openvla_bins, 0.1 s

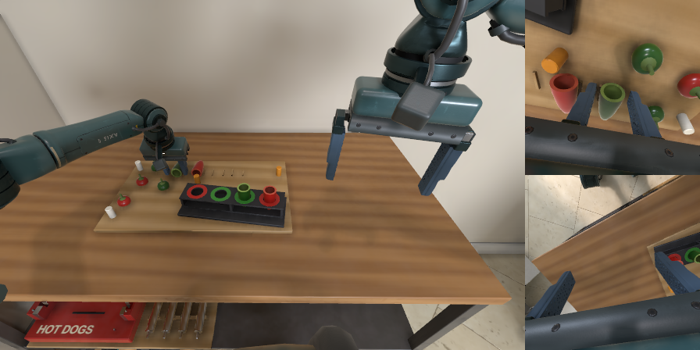R 154 2 322, 0 76 65, -97 -16 19, 110. L -257 -14 714, 0 58 82, -100 -1 0, 44. Base. Camera 483, 0 -76 -65

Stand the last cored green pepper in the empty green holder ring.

128 128 128 128 128 128 255 128 128 128 128 128 128 67 128 128 128
